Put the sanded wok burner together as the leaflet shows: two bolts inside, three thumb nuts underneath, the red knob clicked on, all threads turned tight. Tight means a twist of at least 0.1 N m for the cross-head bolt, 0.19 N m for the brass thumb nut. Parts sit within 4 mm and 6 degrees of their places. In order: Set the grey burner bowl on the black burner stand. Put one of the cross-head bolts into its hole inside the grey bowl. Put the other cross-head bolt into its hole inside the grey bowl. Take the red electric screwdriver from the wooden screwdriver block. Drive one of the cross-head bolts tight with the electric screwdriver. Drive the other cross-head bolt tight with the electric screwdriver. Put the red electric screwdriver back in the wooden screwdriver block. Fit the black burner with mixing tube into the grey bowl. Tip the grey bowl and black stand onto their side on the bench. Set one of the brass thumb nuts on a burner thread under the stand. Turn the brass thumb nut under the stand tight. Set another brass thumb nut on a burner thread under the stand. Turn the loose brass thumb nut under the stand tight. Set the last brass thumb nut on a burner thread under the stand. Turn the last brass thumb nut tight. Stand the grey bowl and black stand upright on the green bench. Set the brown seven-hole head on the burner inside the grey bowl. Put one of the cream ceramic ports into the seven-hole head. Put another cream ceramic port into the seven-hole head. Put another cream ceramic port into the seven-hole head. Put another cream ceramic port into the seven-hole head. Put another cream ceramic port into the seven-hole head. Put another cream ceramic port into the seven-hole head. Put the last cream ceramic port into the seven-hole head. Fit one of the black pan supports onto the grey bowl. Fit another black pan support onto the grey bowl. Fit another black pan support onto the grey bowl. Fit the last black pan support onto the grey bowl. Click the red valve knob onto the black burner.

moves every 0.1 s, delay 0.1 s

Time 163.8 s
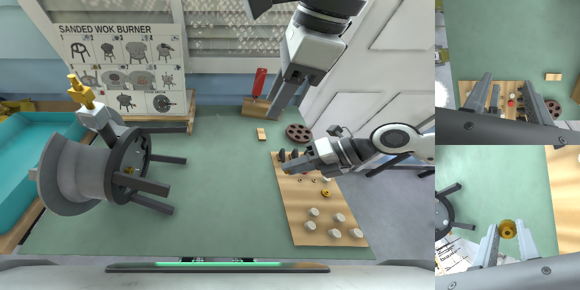C552 R551594303430571510571571496025e632530245 L529546310486599503522500598044e468481288 E500552

R472463510504504534500
R480473507503502524500e499511504 Le501500500
R488484504502501513500e499514500 Le501500500
R493490501501501508500e498514497
R494491501501501507500e498515496
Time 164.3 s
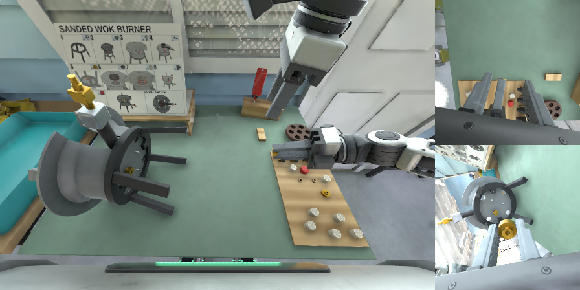C552 R539579307406530517530595499025e631534246 L529546310486599503522500598044e468481288 E500552

R494492501501500506500e499514496
R495492502500500506500e498515497
R496492502500501506500e498514496
R496493502501501506500e498513496
R495492501501501506500e498511497
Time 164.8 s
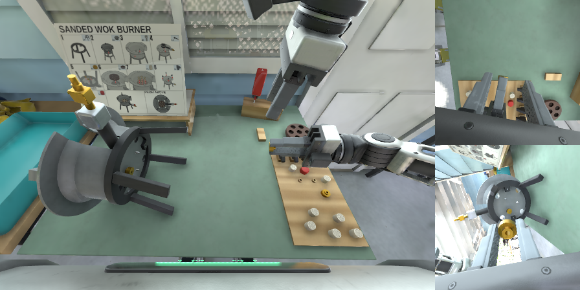C552 R536575308404519519519598499025e631541244 L529546310486599503522500598044e468481288 E500552

R495493502501501505500e498512497
R495493501501500505500e497513499
R495492501501500506500e497513498
R494491502501501507500e496514498
R486480504501501512500e491527498
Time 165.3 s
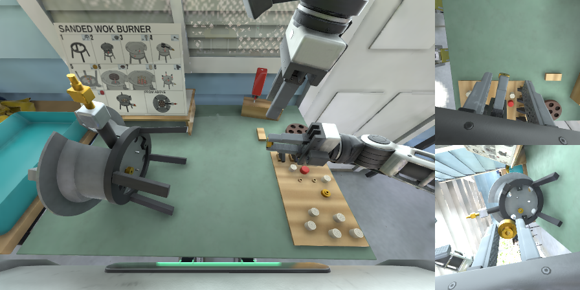C552 R533571309402508520508600501025e629548243 L529545310486599503522500598044e468481288 E500552

R479467505502502518500e484542498
R483467503502502515500e485535498
R493475501501501507500e492517498
R499485500500500502500
hold
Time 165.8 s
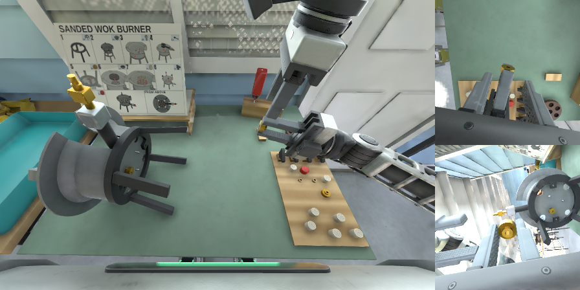C552 R527557311403487522487599503025e624562242 L529546310486599503522500598044e468481288 E500552

hold
hold
L499508500
L498517500
L496522501
